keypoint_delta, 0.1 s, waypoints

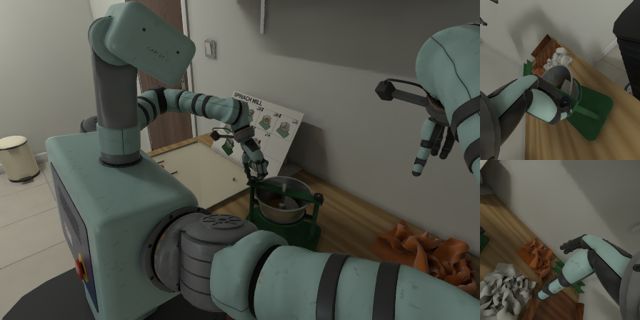R 323 233 408, 0 100 0, 75 0 66, 81, tips 13 -10 103, 18 89 104, 3 89 105. L 41 455 694, -1 100 0, -70 0 72, 15, tips 16 -27 103, 14 -57 105, 3 -51 103. Base. Camera 629, 0 50 87, 100 0 0

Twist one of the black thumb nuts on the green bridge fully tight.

R500500498500500500500500500 L500500496525500496475500506t497474489i503522492m501504498 B500500500
